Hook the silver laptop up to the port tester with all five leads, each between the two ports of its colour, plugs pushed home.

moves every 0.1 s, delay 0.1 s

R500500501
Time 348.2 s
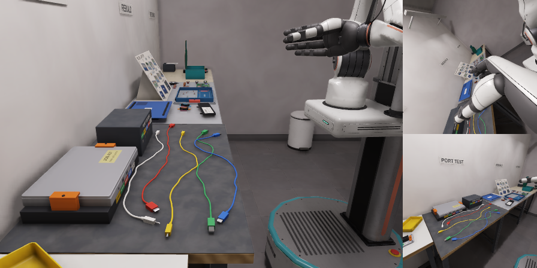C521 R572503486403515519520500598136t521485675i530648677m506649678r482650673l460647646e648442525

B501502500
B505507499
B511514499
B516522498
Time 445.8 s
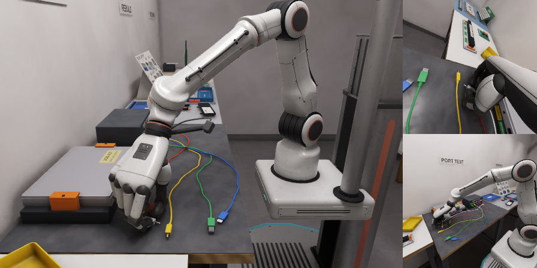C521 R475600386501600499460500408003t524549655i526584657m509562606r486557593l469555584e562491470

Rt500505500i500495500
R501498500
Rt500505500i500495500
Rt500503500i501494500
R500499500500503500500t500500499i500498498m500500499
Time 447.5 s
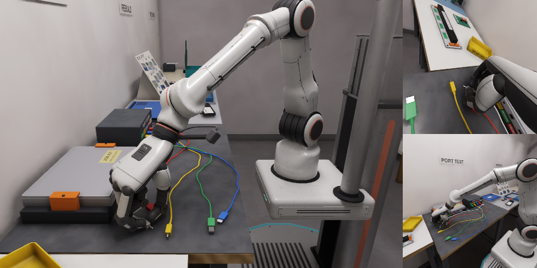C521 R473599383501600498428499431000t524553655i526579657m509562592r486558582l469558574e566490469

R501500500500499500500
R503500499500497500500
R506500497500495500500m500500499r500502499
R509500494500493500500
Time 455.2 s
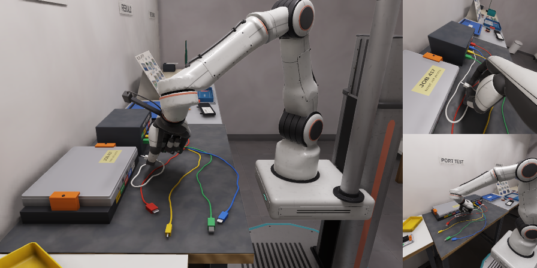C521 R466591446466594500508503600000t525554654i526581656m509564589r486561580l469560572e566490469

hold
R498499500500500495500t503514493i503487493
R496498500500499490500t504520489i504481489
R492498500500498484500t504521488
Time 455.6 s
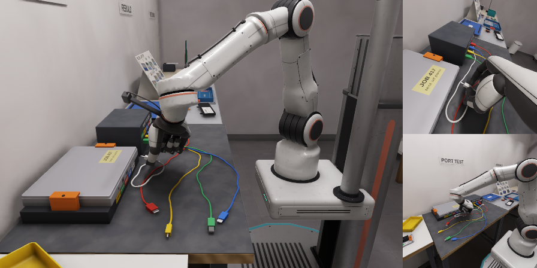C521 R466591445469595500508502600000t525554654i526581656m509564589r486561580l469560572e564491469

R491497499499498481500t504522488i504479488
R491498499499498483500
R494499500500499488500
R498500500500499494500
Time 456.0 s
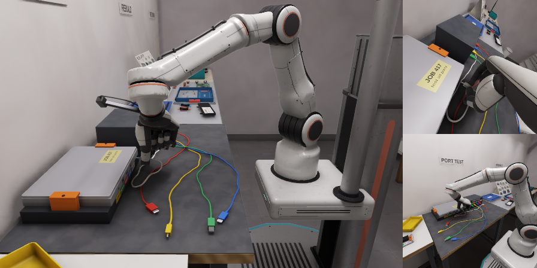C521 R463591445493600499506501600000t525555653i526580656m509564589r486561580l469560572e554495465

R500499501
hold
hold
hold
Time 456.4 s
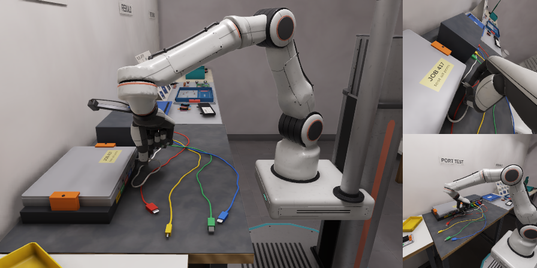C521 R463591445499600500505500600000t525555653i526580656m509564589r486561580l469560572e552496464

R500500501500499500500
R499500501501498500500
R499500501
R499499501
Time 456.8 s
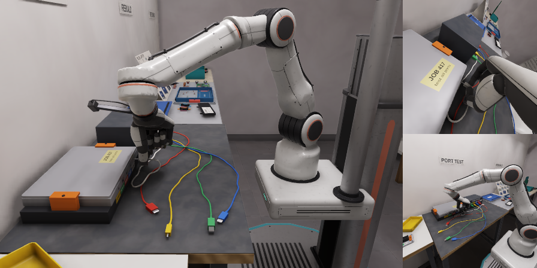C521 R463591445499600500504500600000t525555653i526580656m509564589r486561580l469560572e551497464

R499499501
R499499501
R498500501
R498499501
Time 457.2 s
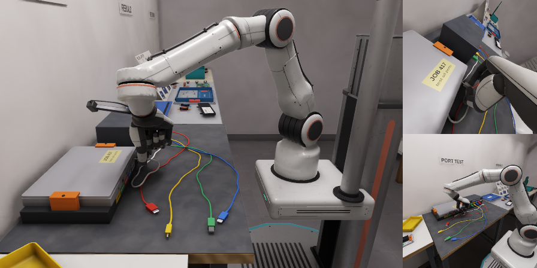C521 R462591445499600501504499600000t525555653i526580656m509564589r486561580l469560572e551497463

R498499501
R498499501
R498499501
hold
hold
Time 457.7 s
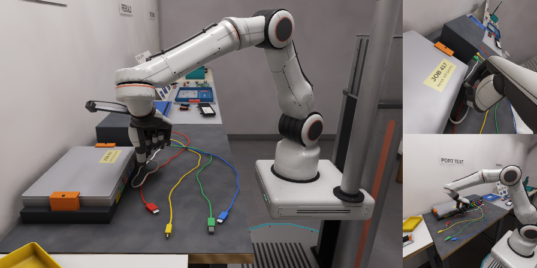C521 R461592445499600501504500600000t525555653i526580656m509564589r486561580l469560572e550497463

R498499501
R497499501
R496499502
R496499502
R497499501
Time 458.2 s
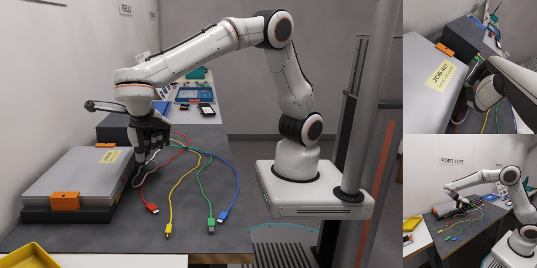C521 R460592445499600501504500600000t525555653i526580656m509564589r486561580l469560572e550497463

R496499501
R495499501
R495499501
R494499501
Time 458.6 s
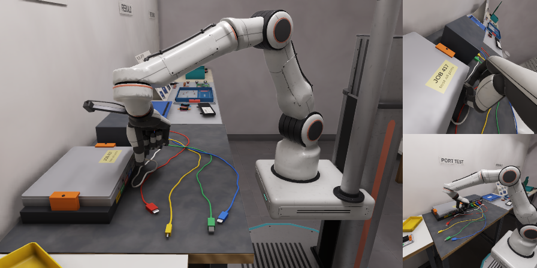C521 R460591445499600500504500600000t524555653i526580656m509564589r486561580l469560572e549498463

R494500501
R493500501
R492500501
R492500501
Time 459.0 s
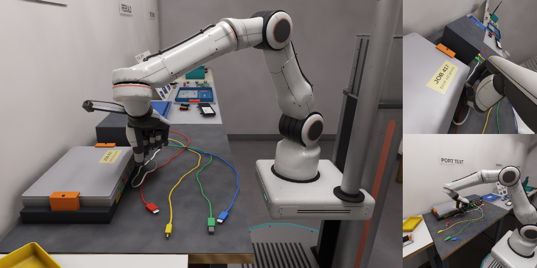C521 R459592445498600500504500600000t524555653i526580656m509564589r486561580l469560572e549498463

R494500501
R493500501
R492500501
R492500502
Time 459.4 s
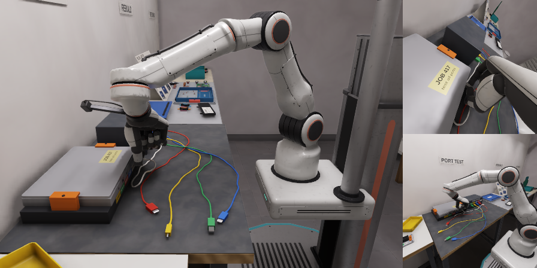C521 R458592445498600500504500600000t523556653i526581656m509564589r486561580l469560572e548499462

Rt505520489
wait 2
R497500501t503511495i502489494
R500499501500500500500t501500500i500499500
R500499501t500499500i500501500
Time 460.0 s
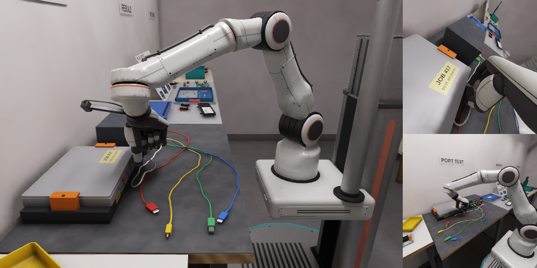C521 R458592445498600500504500600000t522555653i526581656m509564589r486561580l469560572e548498462

R500500501t500499500i500501500
R502498500t500498499i500501499
R507494499t501498500i500502500
R517489493500497500500t501492501i499506499m500499506r500500504l501497503
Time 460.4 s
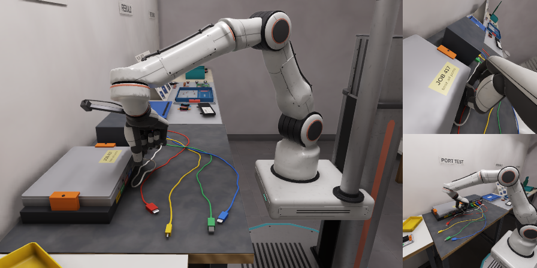C521 R458591445498600501505500600000t522552653i525583656m509564589r486561580l469560572e548498463

R528486485500492500500t502493501i499507499m500499508r500499506l500498504
R539487476500485500500i499505500m500500508r500498504l501497508
R546491469499480500500t501498501i500501501m500500508r500498508l500499505
R549494465499477501500i500499501m500499507r500500505
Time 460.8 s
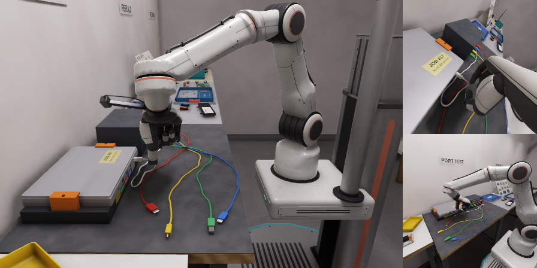C521 R471586437497600500488500599010t524545654i525590656m509563598r486559585l469556579e558493465

R549497464499475501500m500498505r500501505l501500502
R548500464500475500500i500499500m500500503r500500503l501500502
R547503463499475499500l501500502
R545505463499476499500l500500503
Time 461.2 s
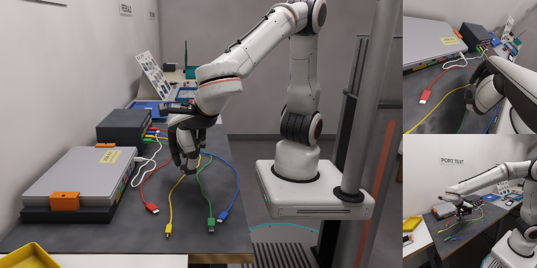C521 R493586421496600499453499588010t524545655i525589657m509562604r486559592l470556582e575488471

R545507462499475500500r500499502
R544510461498474500500
R540513463498476499500m499500501l501499501
R530514470498482499500
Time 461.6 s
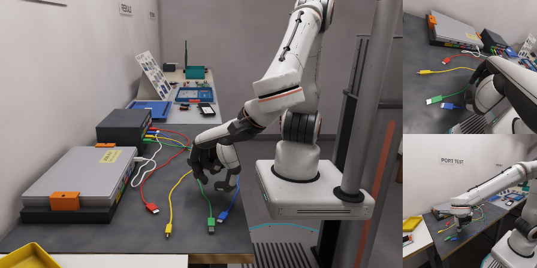C521 R512590404496600497424499565010t524545655i525589657m509562605r486558594l469556584e583487476

R519514479499489499500
R508510489499495499500
R501506495
R499503499
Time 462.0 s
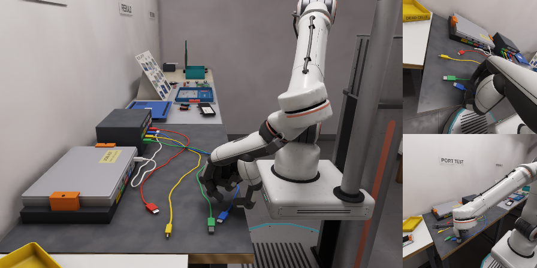C521 R519595396496600497415499553010t524545655i525589657m508562605r486557594l470555585e583487474

hold
hold
hold
hold
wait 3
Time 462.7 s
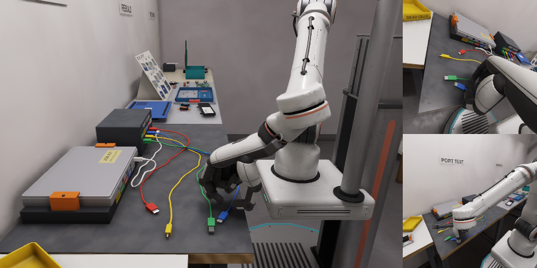C521 R519596396497600496415500553010t524545655i525589657m508562605r486557594l470555585e583487474

R498502498
R497506496
R497509495
R497510495
R498510497499500500500
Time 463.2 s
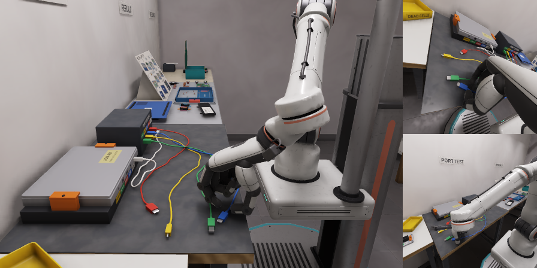C521 R518598394497600496415500553010t524545655i525589657m508562605r486557594l470555585e582487471

R499509499
R500506500
R500506500t501500500
hold
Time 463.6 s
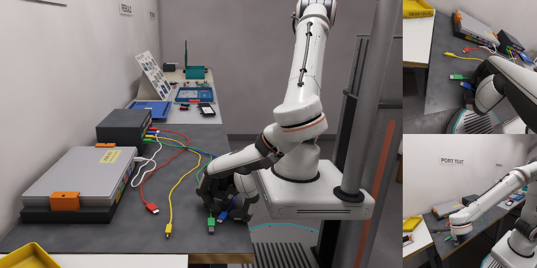C521 R518601393497600495415500553009t524545654i525589656m508562605r486557594l470555585e581488469

hold
Rt501503500i500498500m500500499r500500498l500500499
Rt502507498i501494498m500499495r500500496l501500496
Rt502512496i502489496r500500496
Rt502511496i502490496m500500495r500500496l501501496
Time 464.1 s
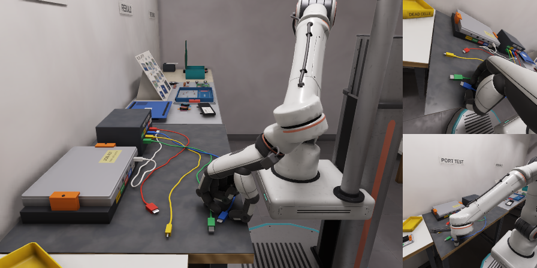C521 R518601393497600495415500553007t524547653i525587655m509562604r486557592l470555583e581488468

Rt501509497i501492497m500500495r500500496l501501496
Ri501492498r500500496
Rt501508498m500500496r499501496l500501497
Rt501509497i501491497m500500496r499501496l500501497
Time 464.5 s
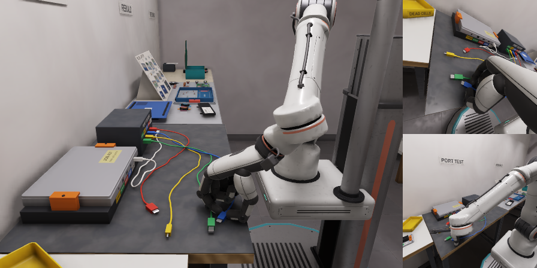C521 R518602393497600495415500553000t525552652i526584653m509561597r486557587l471556578e581488468

R500502501t501510497i502490497m500500496r500501496l500501497
R500497502m500500496r500501496l500501497
R498489503500501500500
R493479507500505500500t501511496i501489496m500502498r499502498l500501498
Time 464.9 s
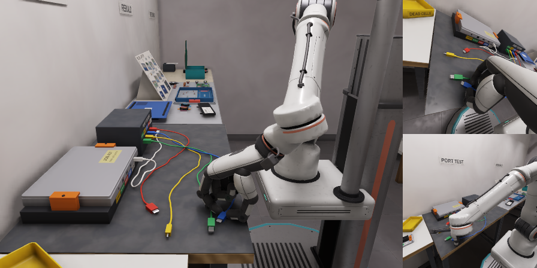C521 R518601393497600495415500553000t525552653i526583655m509561592r486558582l470558574e581488469

R487471513500510500500
R478472521500518500500t501512495i502488495m500502498r499502499l500501499
R471476527500525500500
R466483531501529500500
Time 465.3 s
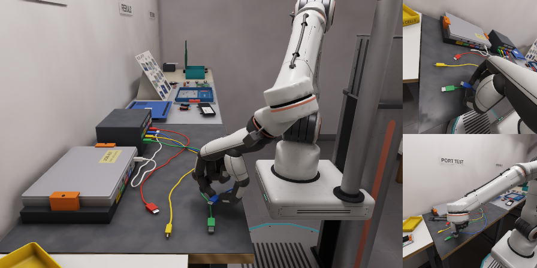C521 R512591398496600495425500566000t524552654i526583656m509564590r486560580l469559572e581487471

R464487533502531500500
R462492534502531500500
R461495534502531500500
R459499535502530500500
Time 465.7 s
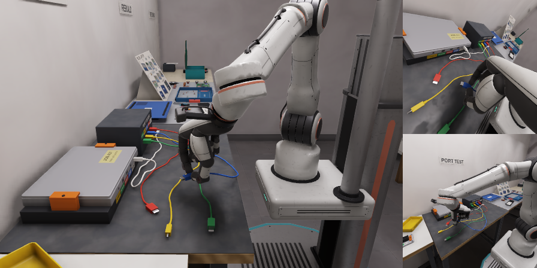C521 R496585411495600498460500592000t524552654i526583656m509564589r485560580l469559572e574489466

R457502536502530501500
R455506537501527501500
R456510535501522501500
R465513528501513500500
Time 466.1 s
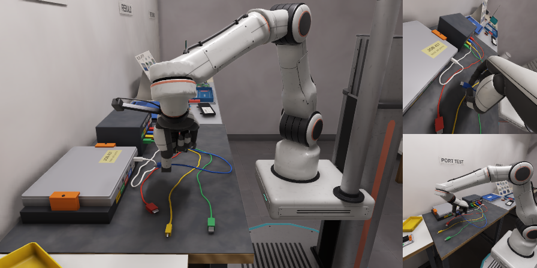C521 R478585426495600501503499600000t524552654i526583656m509564589r485560580l469559572e559495460

R476513517
R487509508
R494505503
hold
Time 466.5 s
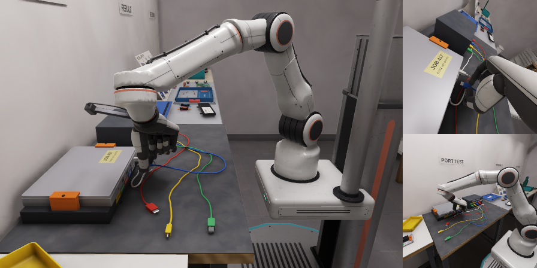C521 R466591434496600503515498599000t524552654i526583656m509564589r485560580l469559572e549499458

R501500501
R501499501500500501500
hold
Rt502515493i503485492m500500501
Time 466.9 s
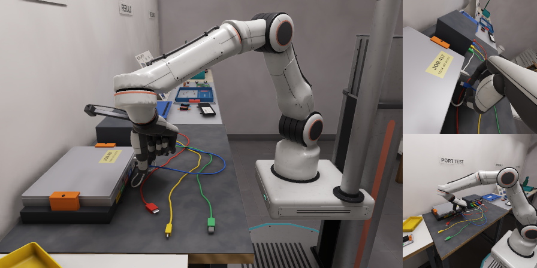C521 R465592435495600503514498599000t524552654i526583656m509564589r485560580l469559572e549499458

R498498500500500499500t503521489i504480488
R496498500500500496500t503522489i504479488
R495497500500500495500r500501499
R495497501500500496500t503521490i504480489m500500499
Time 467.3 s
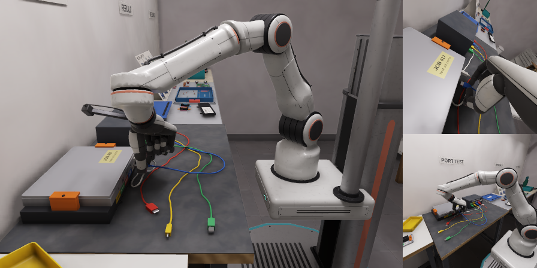C521 R464591434498600503514497599000t524552654i526583656m509564589r485560580l469559572e547501457

Rt502516492i503484492m500501498r500501498l500501499
R500499501t502512494i502488494m500501497r500502498l500501498
Rt501509496i500490495m500500499r500501498l500500499
Rr500501500
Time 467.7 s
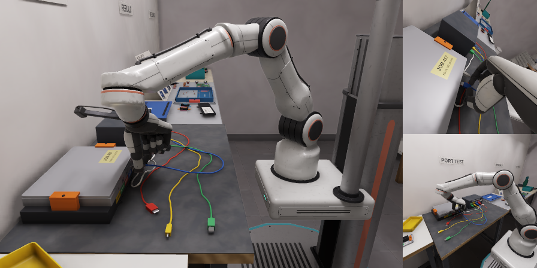C521 R463591434502600503514496599000t524552654i526583656m509565587r486562578l468560571e545502456

Rm500499501r500500501l501499501
hold
hold
R502498501
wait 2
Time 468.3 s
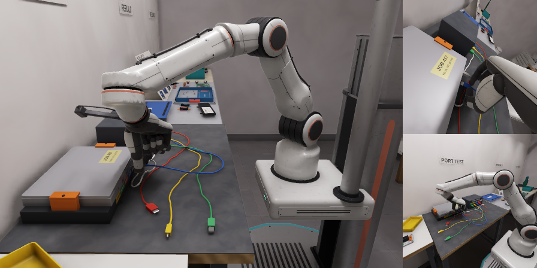C521 R463590434501600503514496599000t524552654i525583656m509564588r486562579l468559571e545502457

hold
R499499501
R498499501501499499500
R498499501
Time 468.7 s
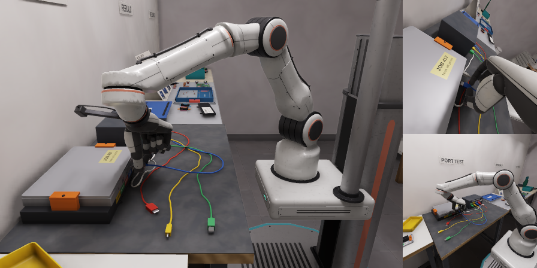C521 R463590434501600504514496599000t524552654i525583656m509564588r486562579l468559571e545502457

R499499501
R499499501
R499500502
hold
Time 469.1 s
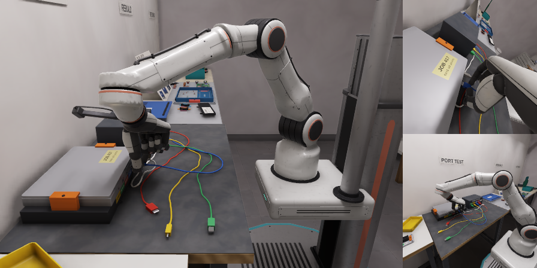C521 R462590434502600504513495599000t524552654i525583656m509564588r486562579l468559571e544503456

R500499501
R499498500
hold
R499499500501500500500
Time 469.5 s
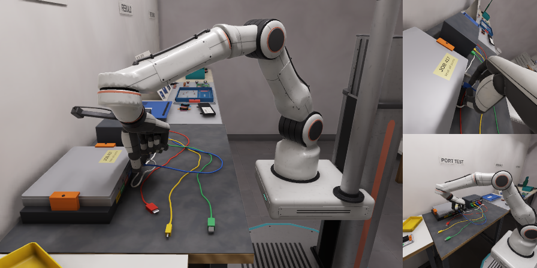C521 R461590434502600504513495599000t524552654i525583656m509564588r486562579l468559571e544503456

R498499501t502511495i502489495m500500501r500499500l501500501
R498500501501499500500t502512494i502488494
R498500501t503514493i503485492
R497500501t503517492i503483491
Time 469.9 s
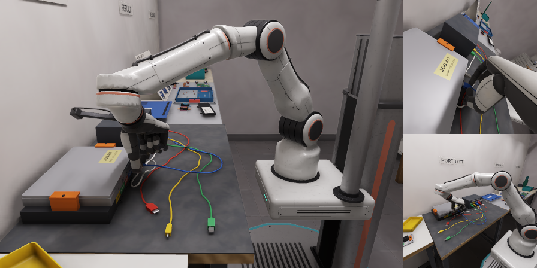C521 R461590434502600506513494599000t524552654i525583657m509564589r486561579l469559572e543504455

R497500501501500500500t504519490i504481489
R497500502t504521489i505479488
Rt504522488i504478487
Ri505478487
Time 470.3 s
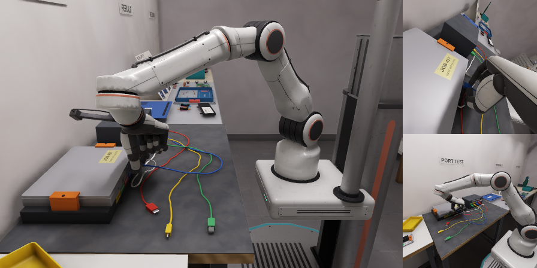C521 R461591434502600507513493599000t523552654i525583657m509564589r486561579l469559572e543505455

hold
hold
hold
R498499501
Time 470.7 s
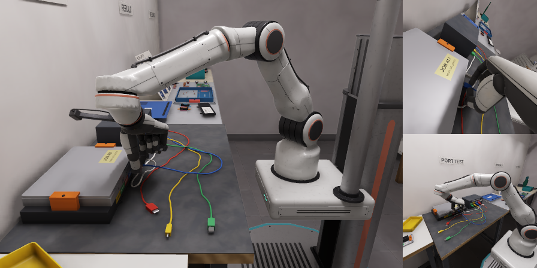C521 R461591435502600507513493599000t523553654i525583657m509564589r486561579l469559572e542505455

hold
hold
R496500501501499501500
R495500501
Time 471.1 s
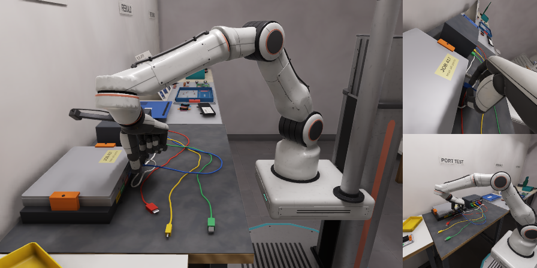C521 R461591434502600507513493599000t523553654i525584657m509564589r486561579l469559572e542505455

R494500500502499500500
R494500501502499500500
hold
R495500501501499500500
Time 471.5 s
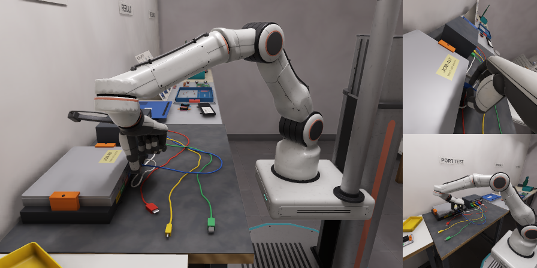C521 R460591434501600509513491599000t522553654i525584657m509564589r486561579l469559572e542506454

hold
hold
hold
hold
R494500502501498500500
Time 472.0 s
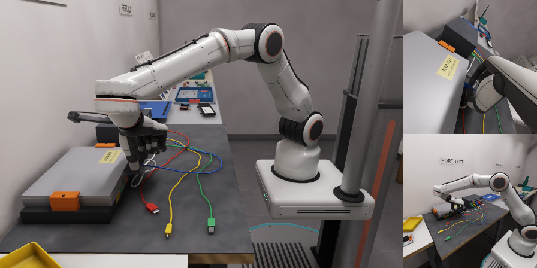C521 R460591434501599510513490599000t522553654i525584657m509564589r486561579l469559572e541506453

R493500502
R493501502502498500500
R493501502502498500500
R492501502502498500500
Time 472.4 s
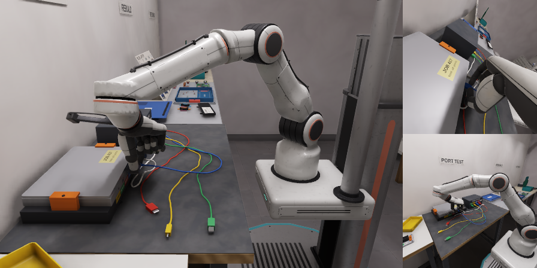C521 R459591435500599512512488599000t522553654i525584657m509564589r486561579l469559572e541506453

R492501502
R492500502501499501500
R491500503501498501500
hold
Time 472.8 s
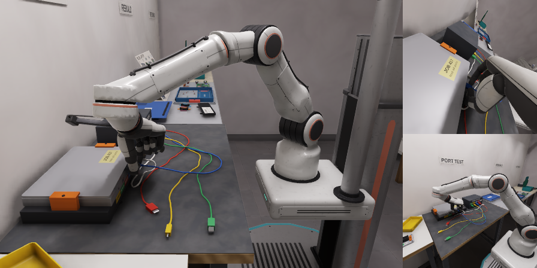C521 R458591435499599514511486598000t520553654i525584657m509564589r486561579l469559572e541507452

hold
hold
R497500502t504511495i502488494
R500499501500500500500t501500500i500499500
R501499501t500499500i500501500
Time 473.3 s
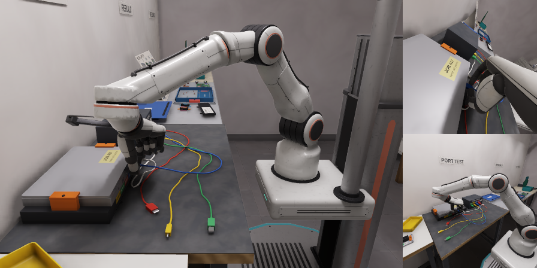C521 R458591435498599515510485598000t520553654i525584657m509564589r486561579l469559572e541507452

R500499501t500498500i500502500
R502497500t500498500i500502500
R505493500500499499500t500497500i500503500
R510488497498495498500t502492500i499506499m500499506r500498505l501498504
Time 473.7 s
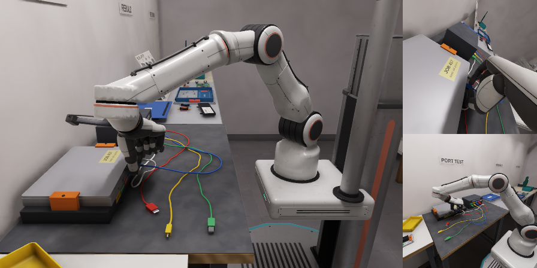C521 R458590435499599515511485598003t520551654i525586658m509564589r486561579l469559572e541507452

R514485495496491496500t503493500i499504499m500499508l500498504
R515485494493484493500t504495500m500499508r500497510l501497508
R514488494491478489500m500500509
R513490493490475489500m500499508r500500505l501500505
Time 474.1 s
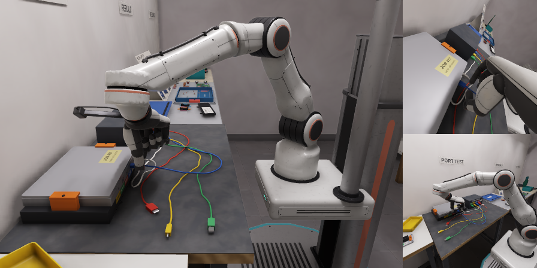C521 R463585432503600509496491599012t523543654i524591657m509563596r486558586l469557577e548501456

R511491493489474490500m500499505r500500503l501500502
R510492493489475491500m500500503r500500503l500500503
R510493492489474492500
R510495491489473494500r500499502l500500502
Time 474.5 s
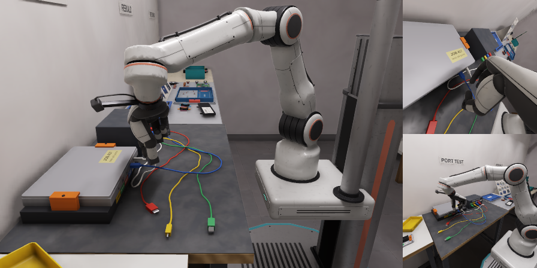C521 R469582428518598498459509591012t524543654i524591657m509561604r486558592l470556583e557495463

R508495491490474495500m500500501
R507496490490474497500
R506498490490473498500
R506500490490472499500
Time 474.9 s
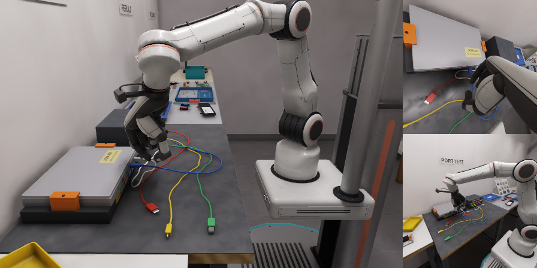C521 R473580423529595494428526564012t524543654i524591657m509562605r486557594l469556584e564491469

R504501489490472501500
R503502488490472503500
R502503488491473505500
R501505488492473507500
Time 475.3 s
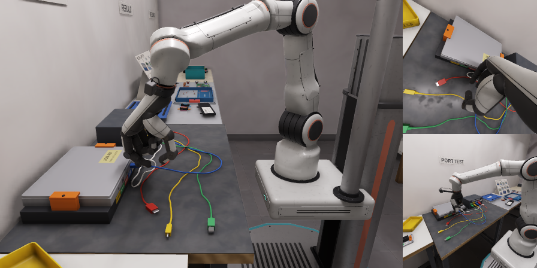C521 R475581418533594495409533524012t524543654i524591657m509561605r486557594l469556584e570488474

R500507486492473508500
R498510486493474510500
R496512486494475512500
R496514485495476514500
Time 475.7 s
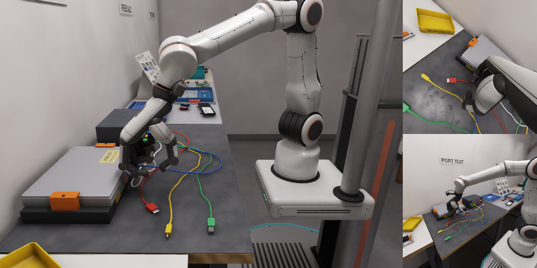C521 R474585412524597497404523482012t524543654i524591657m509561605r486557594l469556584e574487478

R496517484496477515500
R497519486497482512500
R497518489499489509500
R499514493499495505500
